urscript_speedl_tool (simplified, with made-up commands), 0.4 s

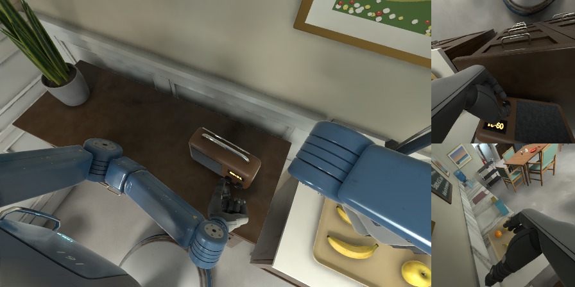R 377 413 125, 69 52 50, 37 34 -86, 136, tips 21 -16 175, 30 148 177, 6 149 178, -18 150 173, -40 147 146. L 43 783 234, 11 27 96, -37 -88 29, 11, tips 21 -45 176, 22 -90 178, 10 -64 89, -15 -61 80, -31 -59 73. Camera 1795, 1 89 46, 100 -1 0

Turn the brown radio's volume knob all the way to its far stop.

right: speedl(in_tool([0.001, 0.001, 0.000, 0.00, 0.00, 0.00]), a=5)
right: rq_move(0)
right: set_thumb([0.000, 0.000, 0.000])
right: set_index([0.000, 0.000, 0.000])
right: set_middle([0.000, 0.000, 0.000])
right: set_ring([0.000, 0.000, 0.000])
right: set_little([0.000, 0.000, 0.000])
left: speedl(in_tool([0.005, 0.007, -0.010, 0.58, -0.07, -1.05]), a=5)
left: rq_move(201)
left: set_thumb([0.002, 0.027, 0.003])
left: set_index([0.001, -0.022, 0.000])
left: set_middle([-0.002, 0.003, 0.022])
left: set_ring([0.000, 0.008, 0.028])
left: set_little([0.000, 0.006, 0.017])
